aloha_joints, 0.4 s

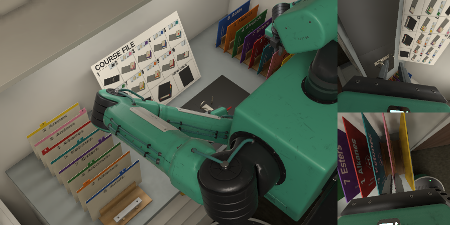R joints 93 85 -126 115 62 -69 -50, 399 -543 994, -1 -26 -97, -100 1 0, 9. L joints 74 0 -127 123 8 -93 35, 369 -93 1009, 71 -32 -63, 62 -15 77, 28. Torso joints 835. Base. Camera -86 574 2086, 42 -43 -79, -72 -70 0
[1.298, -0.007, -2.213, 2.153, 0.143, -1.620, 0.611, 0.26, 1.621, 1.489, -2.195, 2.006, 1.078, -1.212, -0.874, 0.08, 0.835, 0.000, 0.000, 0.000]

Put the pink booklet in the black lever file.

[1.298, -0.007, -2.211, 2.149, 0.145, -1.617, 0.609, 0.26, 1.606, 1.480, -2.201, 1.993, 1.065, -1.190, -0.866, 0.00, 0.834, 0.000, 0.000, 0.000]
